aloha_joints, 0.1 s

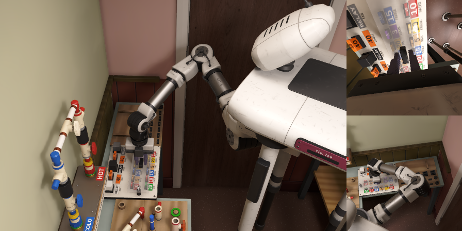R joints 39 108 -108 125 -84 65 139, 609 130 59, -1 0 -100, -84 -54 0, 24. Torso joints 617. Base. Camera -33 845 1156, 42 -62 -66, -82 -57 1
[0.680, 1.883, -1.882, 2.183, -1.472, 1.140, 2.428, 0.22, 0.617, 0.000, 0.000, 0.000]

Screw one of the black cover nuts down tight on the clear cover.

[0.712, 1.906, -1.845, 2.188, -1.433, 1.158, 2.370, 0.22, 0.617, 0.000, 0.000, 0.000]
